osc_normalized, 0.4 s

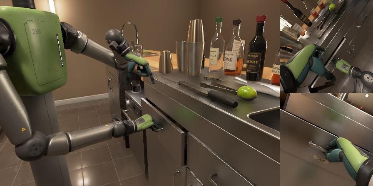R 469 220 68, 40 57 -72, 64 39 66, 0, tips 15 52 120, 21 55 124, 5 38 119, -11 44 119, -27 51 109. L 429 156 327, 0 0 -100, -100 -9 0, 72, tips 15 13 123, 15 -106 123, 6 -44 74, -10 -40 66, -21 -39 60. Camera 599 -641 528, -20 93 -30, 98 20 -6

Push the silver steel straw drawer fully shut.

[0.044, 0.032, 0.000, 0.000, 0.000, 0.000, 1.00, 0.000, 0.000, 0.000, 0.000, 0.000, 0.000, 0.000, 0.000, 0.000, 0.000, 0.000, 0.000, 0.000, 0.000, 0.000, 0.000, 0.000, 0.000, 0.000, 0.000, 0.000, -0.52, 0.000, 0.000, 0.000, 0.000, 0.000, 0.000, 0.000, 0.000, 0.000, 0.000, 0.000, 0.000, 0.000, 0.000, 0.000]
